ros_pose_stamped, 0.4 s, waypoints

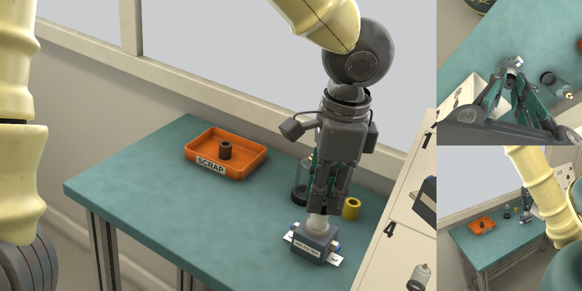R 330 -617 912, 1 0 -100, 99 -11 1, 19. Camera -218 -425 1353, 84 -4 -54, -2 -100 5
pose: {position: {x: 0.3298, y: -0.6171, z: 0.9118}, orientation: {x: 0.745, y: 0.667, z: 0.002, w: 0.002}}
gripper: {position: 0.0194}

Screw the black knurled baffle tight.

pose: {position: {x: 0.3279, y: -0.6167, z: 0.9118}, orientation: {x: 0.962, y: 0.272, z: -0.001, w: -0.001}}
gripper: {position: 0.0001}
